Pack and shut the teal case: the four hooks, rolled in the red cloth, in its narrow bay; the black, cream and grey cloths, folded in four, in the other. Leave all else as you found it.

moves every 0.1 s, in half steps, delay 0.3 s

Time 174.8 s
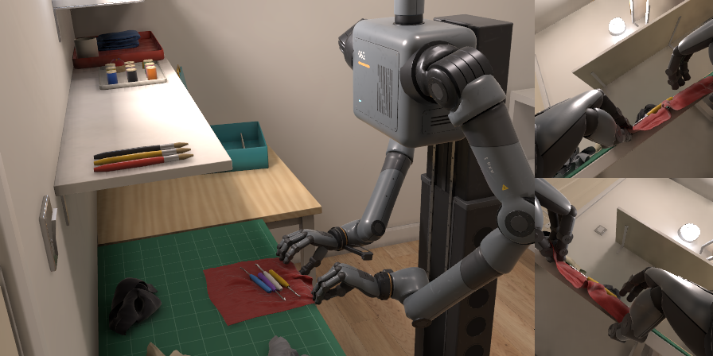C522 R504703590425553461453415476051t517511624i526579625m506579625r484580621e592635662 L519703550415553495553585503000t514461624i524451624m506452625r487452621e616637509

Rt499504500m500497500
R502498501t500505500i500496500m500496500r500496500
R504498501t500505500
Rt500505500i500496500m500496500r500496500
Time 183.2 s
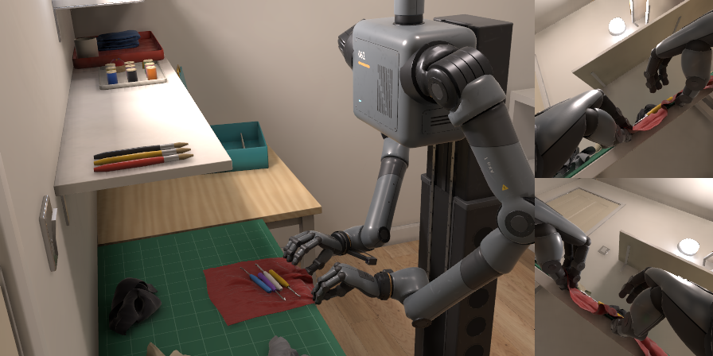C522 R507697579425541448466409476040t517519624i526575625m506576625r485574621e587638662 L519703550415553495553585503000t514461624i524451624m506452625r487452621e616637509

R495502518501502498500t500501500r500499500
R495502518502502497500t500504500i500498500m500499500r500494500
R497502519502502497500t500502500r500499500
R497502519499502497500t500504500i500498500m500499500r500496500
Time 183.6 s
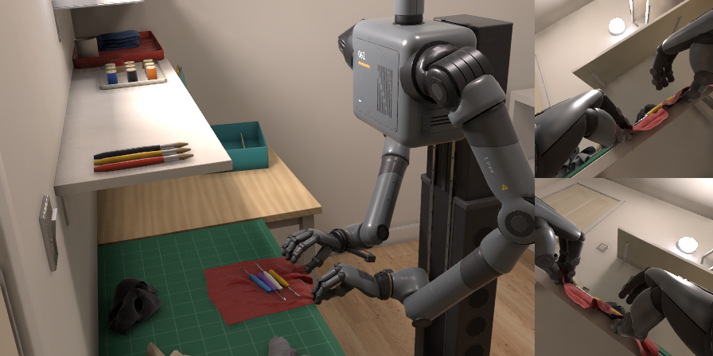C522 R506698582425543450465410476039t517519624i526574625m506574624r485574621e588637664 L519703550415553495553585503000t514461624i524451624m506452625r487452621e616637509

R496502517501504498500t500501500m500498500r500501500
R494502516t500503500i500498500m500499500r500496500e501498510
R496502514501502498500t501500500i500499500m500498500r500501500e497498512
R497502515t500499500
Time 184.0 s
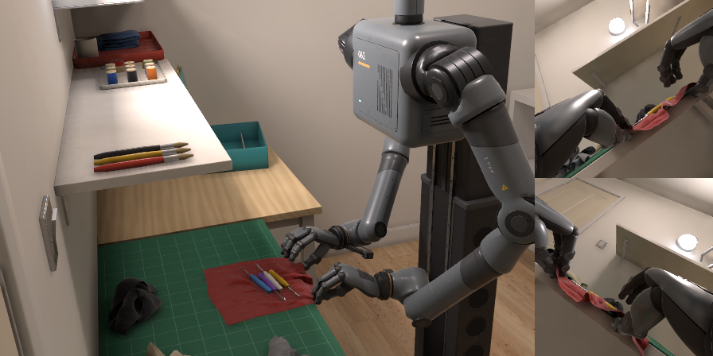C522 R505698587425545451462411476034t517522624i526572625m506573624r485571621e589636666 L519703550415553495553585503000t514461624i524451624m506452625r487452621e616637509

R498500513501502498500t499500500i500499500r500501500
R498500511t500501500m500499500
R498500506t500501500
hold
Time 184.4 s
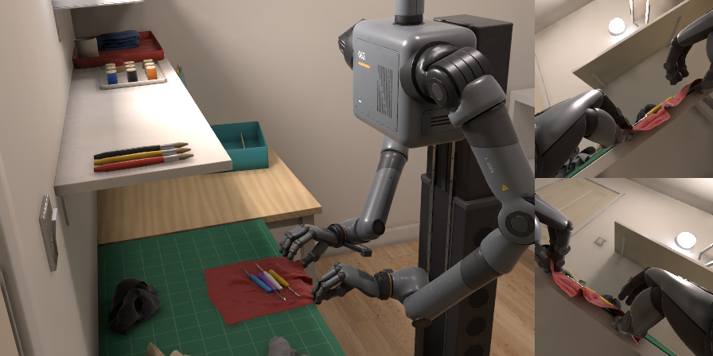C522 R505699590425546453461411476031t517523624i526571625m506571624r485570621e589635668 L519703550415553495553585503000t514461624i524451624m506452625r487452621e617637509

hold
hold
R500502500t500502500r500496500
R502502501501502498500t501507499i500497500m500499500r500495500
Rt500504500i500496500m500496500r500497500
